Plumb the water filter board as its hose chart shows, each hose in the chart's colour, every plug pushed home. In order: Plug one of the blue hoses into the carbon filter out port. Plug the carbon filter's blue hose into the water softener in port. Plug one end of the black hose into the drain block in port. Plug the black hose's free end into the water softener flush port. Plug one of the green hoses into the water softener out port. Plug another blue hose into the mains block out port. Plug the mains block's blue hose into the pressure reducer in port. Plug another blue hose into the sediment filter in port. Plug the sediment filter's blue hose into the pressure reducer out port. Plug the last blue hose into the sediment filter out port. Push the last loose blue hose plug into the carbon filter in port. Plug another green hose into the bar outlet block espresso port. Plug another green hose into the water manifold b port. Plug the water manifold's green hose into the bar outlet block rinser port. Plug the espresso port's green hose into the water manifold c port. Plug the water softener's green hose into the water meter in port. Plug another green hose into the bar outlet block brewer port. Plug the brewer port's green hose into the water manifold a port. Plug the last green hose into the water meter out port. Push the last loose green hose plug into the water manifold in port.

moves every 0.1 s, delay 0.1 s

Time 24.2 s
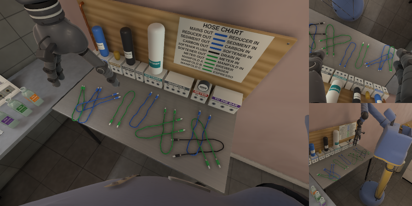C555 R443578328500600500400500509153t500408677i515590678m485590678e548471347 E504555

R499499499
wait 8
R498500498t500501500i500499500m500499500
R497500495t500509500i500491500m500491500e498496497
R496499492t500512500i500488500m500488500e497491494
Rt500511499i500489499m500489499e498493495
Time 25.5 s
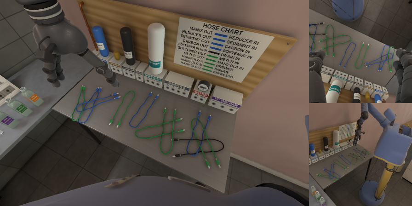C555 R443578327500600500400500509153t500411677i515587679m485587679e548470346 E504555

R498499497t500508499i500490499m500490499
Rt500507500i500489500m500489500
Rt500506500i500488500m500488500
Rt500506500i500488500m500488500
Rt500507500i500488500m500488500
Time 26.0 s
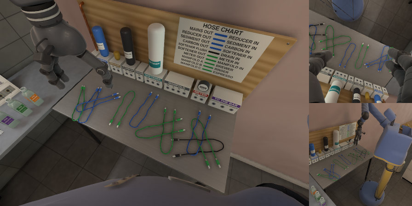C555 R442578326500600500400500509120t500426677i515568678m485568678e547468345 E504555

R498498497t500508500i500488500m500488500
R497498496t500508500i500488500m500488500
Rt500509500i500488498m500488498
Rt500509500i500488493m500488493
Rt500510500i500488487m500488487
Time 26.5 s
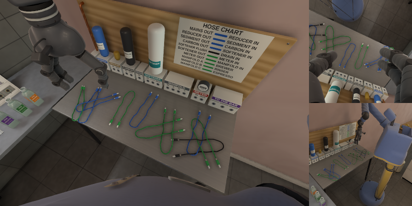C555 R442578325500600500400500509090t500438677i515550678m485550678e547468345 E504555

Rt500510500i500487485m500487485
Rt500510498i500489489m500489489
Rt500512490i500490494m500490494
Rt500512485i500491498m500491498
Rt500511485i500494500m500494500
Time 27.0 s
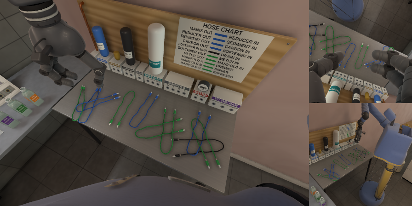C555 R442578325500600500400500509054t500454674i515530660m485530660e547468345 E504555

Rt500510491i500495500m500495500
Rt500508496 E495498
Rt500507499 E477493
Rt500505500 E455487
Rt500506500 E445484
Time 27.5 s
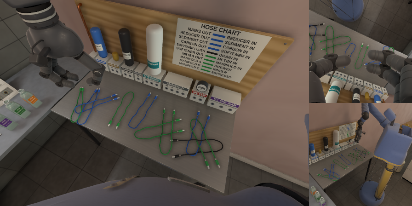C555 R440578324500600500400500507031t500470659i515523660m485523660e544468346 E503555

Rt500503499i500499499m500499499 E456487
Rt500502499
hold
Rt500501500i500499500m500499500
hold
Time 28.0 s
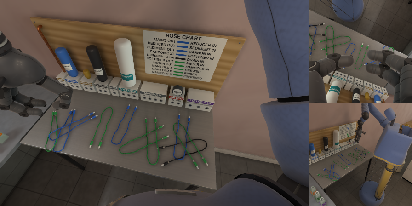C551 R422579310500600499401500486025t500475658i515522659m485522659e520469353 E491551

hold
Rt500501500
Rt500500501i500501501m500501501
R499500499
Re498499503
Ri500501500m500501500e496496505
Re496494506
Re496495506
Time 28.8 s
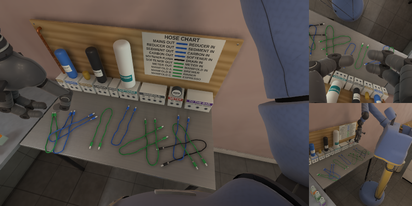C551 R422582310500600500401500486025t500476659i515522660m485522660e518470354 E491551

R499500498e496496505
R499499498e497497504
Re499498503
hold
hold
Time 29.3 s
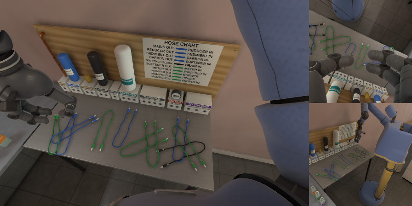C551 R422589310500600499401500486025t500475659i515523660m485523660e516474356 E491551

hold
B500502500
B500506498
B501513496
B501520494
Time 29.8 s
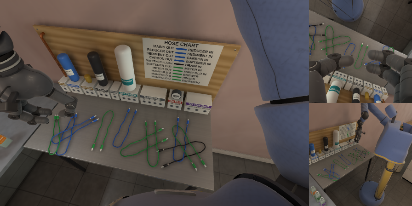C551 R421588309500600499401500486025t500475659i515523660m485523660e516474356 E491551

B501526493
B501532491
B502538489
B502543487
R500499499 B502548486
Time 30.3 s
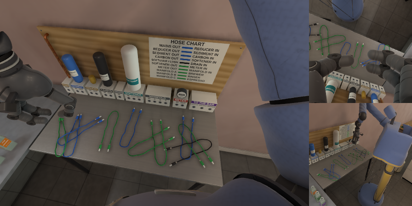C551 R421589309500600500401500486025t500475659i515523660m485523660e517474356 E491551

B502552485
B503557484
B503561483
B503563482
B503565481
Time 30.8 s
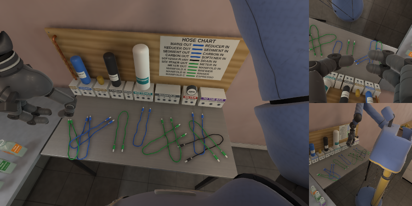C551 R421589310500600499401500486025t500475659i515523660m485523660e518474356 E491551

B503567481
B504568480
B504569480
B503569480
B503568481
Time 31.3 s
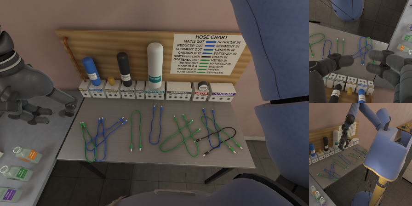C551 R422589310500600499401500486025t500475659i515523660m485523660e519474356 E491551

B504566481
B503564482
B503561483
B503558483
B503554484
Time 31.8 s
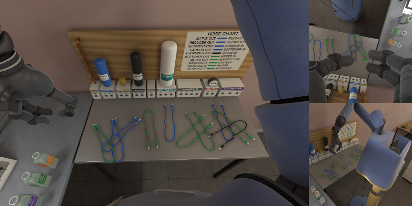C551 R422589310500600499401500486025t500475659i515523660m485523660e519474356 E491551

B502550486
B502545487
B502539489
B501534490
B501528492
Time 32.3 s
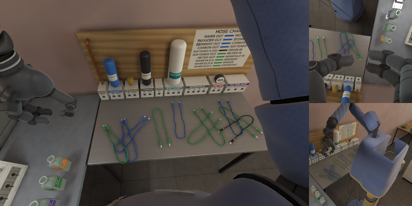C551 R422589310500600499401500486025t500476659i515523660m485523660e519474356 E491551

B501522494
B501515496
B500509497
hold
hold
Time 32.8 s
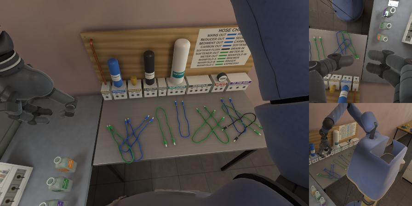C551 R422589310500600499401500486025t500476659i515523660m485523660e518474356 E491551

hold
hold
hold
hold
R505506505e508495499
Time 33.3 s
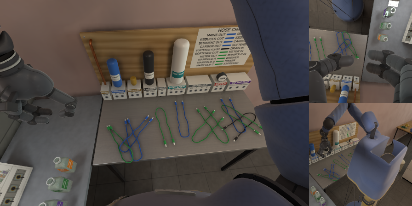C551 R422589310500600499401500486025t500476659i515523660m485523660e516474356 E491551

R514514512e516490498
R524522521e525500507
R531529529501501500500e531514518
R535534534e534521522
R536534535501501500500e536522521
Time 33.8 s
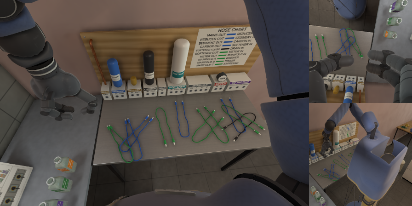C551 R433600321500600500401500487025t500476659i515523660m485523660e526474359 E491551

R536535534e537523520
R536535533501501500500e537524518
R535534533e537524516
R535534533501501500500e537525515
R536535534e537525513
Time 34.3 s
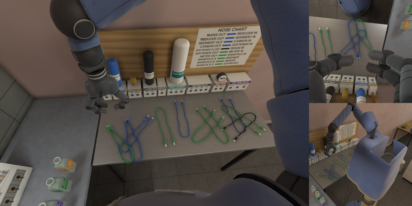C551 R453619339499600500401499488025t500476659i515523660m485523660e545487368 E491551

R536535534502501499500
R535534534502502499500
R534534533
R533532532501501500500e541536509
R531530530e537532506
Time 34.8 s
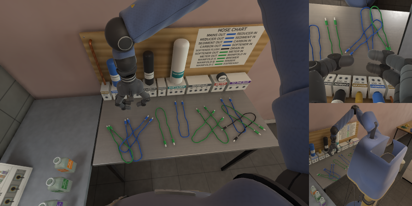C551 R473639358500600501400500490025t500476659i515523660m485523660e565501373 E491551

R532530530
R532531531502501500500
R534534533
R535535534502501500500e532524499
R536535534e530521497
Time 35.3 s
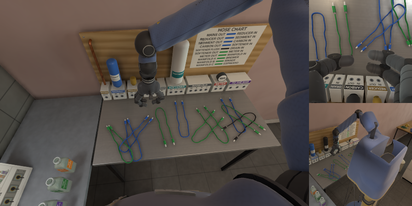C551 R492657376500600502400500492025t500476659i515523660m485523660e584516375 E491551

R536534534501501500500
R535534534501501500500
R535534534502501500500
R535535534502501500500e520524497
R535534534e517522497
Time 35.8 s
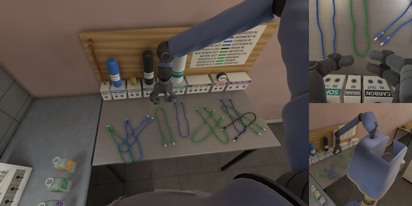C551 R512677395500600503400500493025t500476659i515523660m485523660e598529373 E491551

R535533535502501500500e515523497
R535535534e514524497
R534534533502501500500e519534495
R532534531501502500500
R525531523
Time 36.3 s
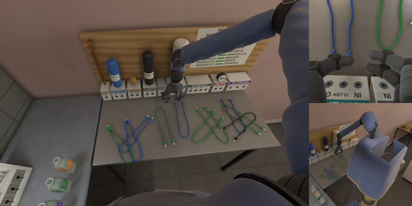C551 R532697413500600504400500495025t500476659i515523660m485523660e607542371 E491551

R513525513
R504516504
R499506500e515535492
Re517530491
hold
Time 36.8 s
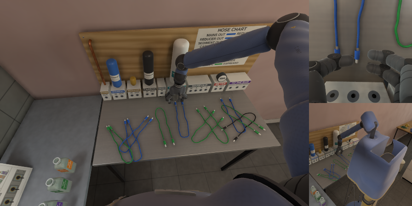C551 R538708419500600504400500496025t500476659i515523660m485523660e611556369 E491551

hold
R499505498
R501515497501499500500
R502521496501498500500
R502521496e496512501
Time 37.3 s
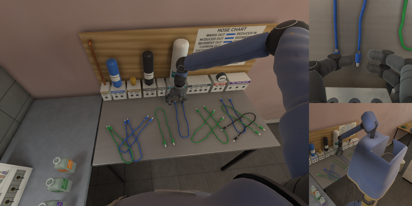C551 R538713418500600505400500495025t500476659i515523660m485523660e613560368 E491551

R501517497500499500500
R501513498t500501500i500499500m500499500
R500508499t500506500i500495500m500495500
R499504499
Ri500495500m500495500
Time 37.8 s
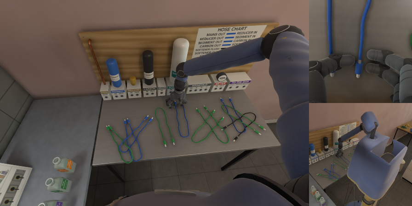C551 R539720418500600505400500493020t500479659i515520660m485521660e611565369 E491551

Rt500503500i500496501m500495500
Ri500496501m500495500
Rt500503500i500496501m500495500
Rt500504500i500496501m500495500
Rt500499500i500496501m500501500
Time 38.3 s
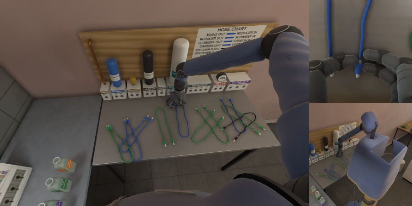C551 R539720418500600505400500493009t500483659i515514660m485514660e611565369 E491551

Ri500495500m500501499
Ri500495500
Ri500495501
Ri500496501
Ri500496500
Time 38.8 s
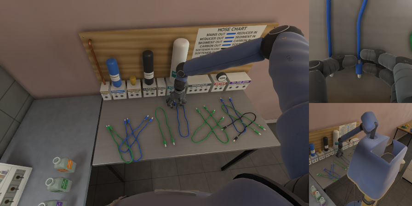C551 R539720418500600505400500493008t500482659i515508660m485515660e611565369 E491551

Rt500501500i500498500
Rt500505498i500498499m500497499
Rt500509496i500495497m500494497
R500497499t500511494i500493496m500492496
R500493498t500510495
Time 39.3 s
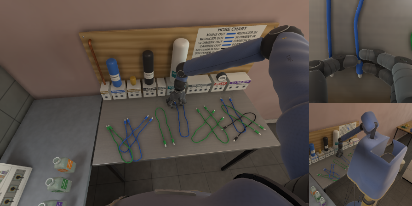C551 R539720418500600505400500493004t500484658i515506659m485514660e611565369 E491551

R499485499t500508496i500494497m500493497
R499477499t500505498i500496499m500496499
R499480499t500504498i500497499
R500490498
Ri500496498
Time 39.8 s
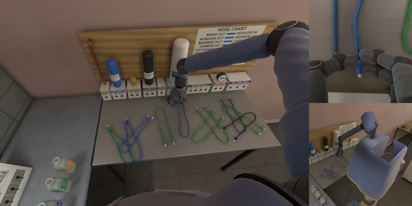C551 R539713418500600506400500493004t500484658i515506660m485515660e613561368 E491551

hold
hold
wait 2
R499498499
hold
hold
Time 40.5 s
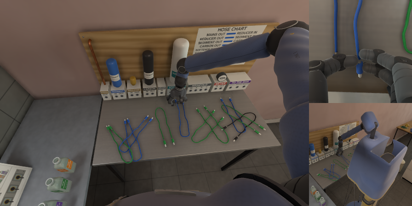C551 R539712418500600505400500493004t500484658i515506660m485515660e613561368 E491551

R499496499
R499487499t500507496i500494497m500493497e501494500
R498475497t500509495i500492496m500492496e504485499
R493462489m500492496e508480497
R486455478t500510495m500492496
R476463465499501500500t500511494i500492495m500491495e501482500
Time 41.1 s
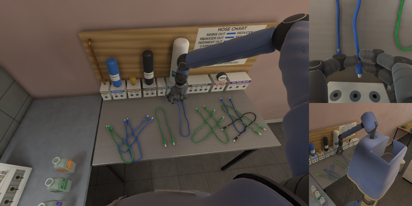C551 R538703416500600506400500493003t500485658i515506660m485514660e615554367 E491551

R468475455498502500500t500513493i500490494m500489495e492490505
R463484451t500514492i500488493m500488494
R461488451498501499500t500516490i500487492m500486493
R458491454498502499500t500518489i500485491m500484492
R455494463t500519487i500484490m500483490
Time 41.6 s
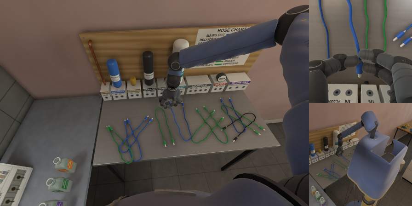C551 R521691394500600504400500496002t500486658i515505660m485514660e611550369 E491551

R457502485500501501500t500518488m500484491e466504514
R462509510502501501500t500515491i500487493m500487493
R470515533503500501500t500512494i500490495m500489495
R478518545504500501500t500510494i500491495m500491495
R485514544504500501500t500513492i500489493m500489494e481510505
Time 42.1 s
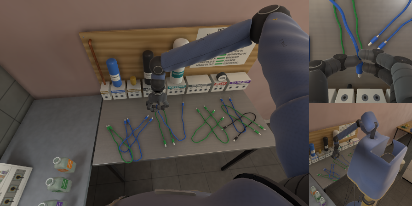C551 R500693392500600506400500498001t500486659i515505660m485513660e593553377 E491551

R489509537t500515491i500488492m500487493e484506504
R493503531502500500500t500517489i500486491m500485492e488503503
R496500524t500518488i500485490m500484491
R498498514
Rt500515491i500488493m500487493
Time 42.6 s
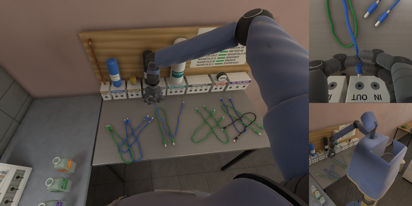C551 R495698412499600509400500498001t500486659i515505660m485513660e585555379 E491551

Rt500511493i500491494m500490495
Rt500510494i500492495m500491495
R499498499501500500500
R499498500
R498498507500499500500
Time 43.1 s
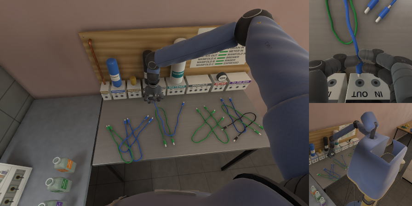C551 R495698413499599510400499498001t500485659i515505660m485513661e585555379 E491551

R497498513500498500500
R498498511
R498498505
R499498503
R499498503
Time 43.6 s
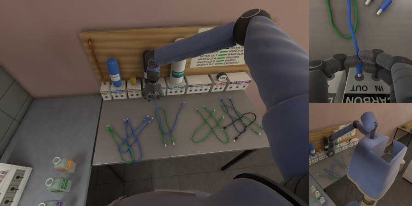C551 R495698418499599510400499496002t500485659i515505660m485513661e583556379 E491551

R498499504
R498499505
hold
Rt500512493i500490494m500489495
R499498501t500514491i500489493m500488493
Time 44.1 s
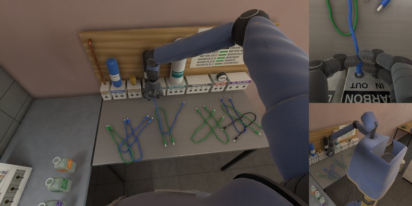C551 R495698420499599510400499496001t500485659i515505660m485513660e582556379 E491551

Rt500516490i500487492m500486493
Rt500519488i500485490m500484491
R499497502t500520486i500483489m500483490
R499497504
R498497506t500520486m500483490
R498497507
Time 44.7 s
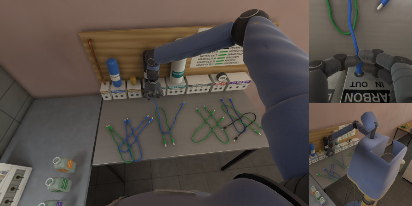C551 R495698421499599510400499496000t500486659i515504660m485513660e582556379 E491551

R498497508
R498497510
R498497510
R498497509e495497501
R498497509e495497501
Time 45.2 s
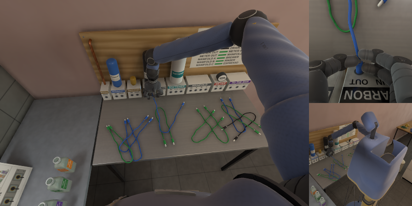C551 R494698423499600510400499496000t500486659i515504660m485513660e581556380 E491551

R498497508
R499497503
R499497499
R499497498
hold
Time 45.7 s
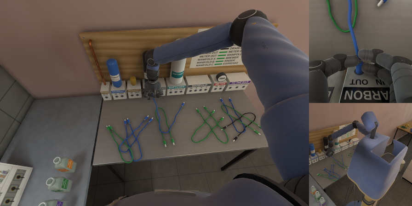C551 R494698423499599511400499496000t500486659i515504660m485512660e581556380 E491551

hold
Rt500518488i500487491m500485491
Rt500509493i500498495m500494495
Rt500497499i500511499m500504499
Rt500493500i500515500m500507500
Rt500492501i500515501m500508501
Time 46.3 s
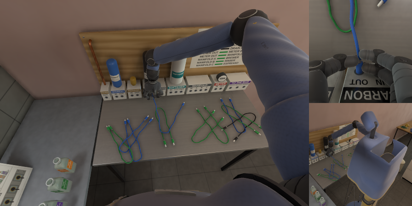C551 R494698422499599510400499496004t500485659i515508659m485514660e581556379 E491551

Rt500494500i500509501m500505501
Rt500498500i500503500m500502500
hold
R500493496t500498500i500502500m500503500
R501483492
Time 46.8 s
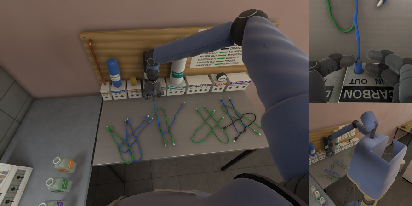C551 R494698422499599510400499496021t500477659i515521660m485520660e582556379 E491551

R507477488500502500500
R517477484499504500500
R531483482499508500500
R546493483499512500500e541496488
R557500485498515499500e546500485
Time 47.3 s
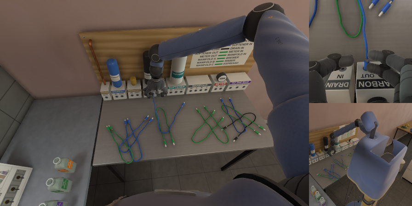C551 R502689416499599510400499502025t500476659i515523660m485523660e593551377 E491551

R560502488498516500500e547502482
R559502495498516500500e547503480
R558500503498516500500e543503480
R555503509498516500500e535504482
R550509513499515500500e527507485
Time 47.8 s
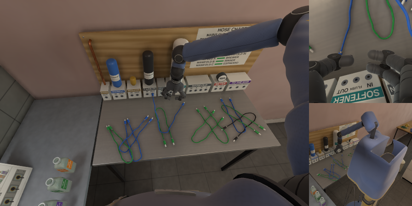C551 R533689412501600507405499532025t500476659i515523660m485523660e617550366 E491551

R538519512499511500500
R523530507499506499500
R509533503500503499500
R501529501
R499519499
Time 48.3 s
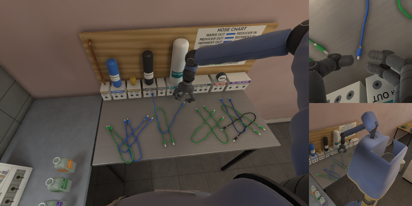C551 R551702417502600504412500548025t500475659i515523660m485523660e624557362 E491551

R499508498
hold
hold
R498509497500502500500e496504502
R497519497500503500500
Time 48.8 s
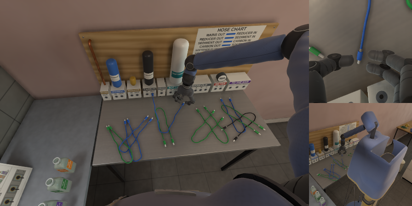C551 R551707417502600505412500548025t500475659i515523660m485523660e624561362 E491551

R497522497500503500500
R498519498501503500500
R499514498501502500500
R499510498t500505500i500496500m500495500
R499505499t500506500i500495500
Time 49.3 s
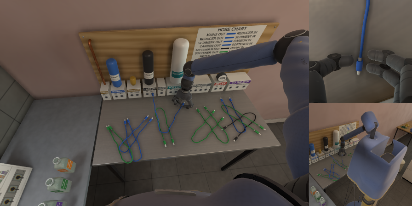C551 R551718416503600505415500552025t500475659i515523660m485523660e621567363 E491551

R499502499i500495500m500495500
R499500499t500504500i500495500m500494500
Ri500495500m500495500
Rt500503500i500495500m500495500
Rt500503500i500495500m500494500
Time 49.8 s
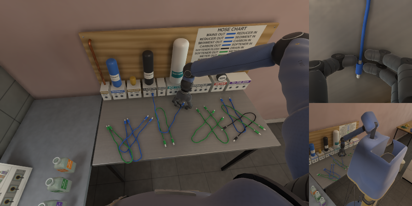C551 R551720416503600505415500552011t500482659i515516660m485515661e620568363 E491551

Rt500504499i500495500m500499499
Rt500499499i500495500m500500499
Ri500495500
Rt500498500i500495500
Ri500495500
